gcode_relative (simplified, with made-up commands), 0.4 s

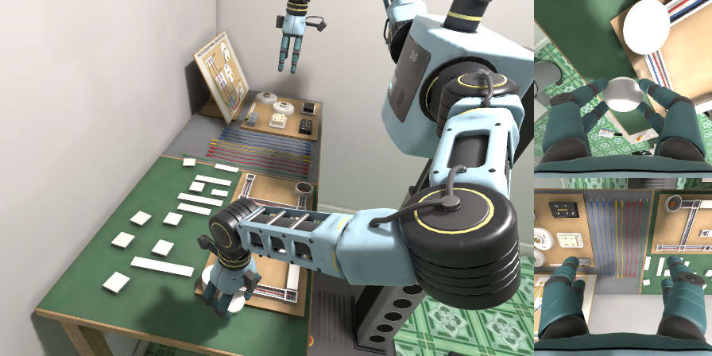R 390 -264 361, 0 0 -100, 0 100 0, 112, tips 19 -66 131, 19 66 131, -19 66 131, -19 -66 131. L 403 381 72, 0 0 -100, -51 -86 -1, 39, tips 19 27 130, 19 -28 131, -19 -28 131, -19 28 130. Base. Camera 340 716 658, 6 -79 -62, -98 -15 10

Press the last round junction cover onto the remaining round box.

T2 G91 G1 X-25.2 Y-85.8 Z0.3 A0.0 B0.0 C0.0 S24.3
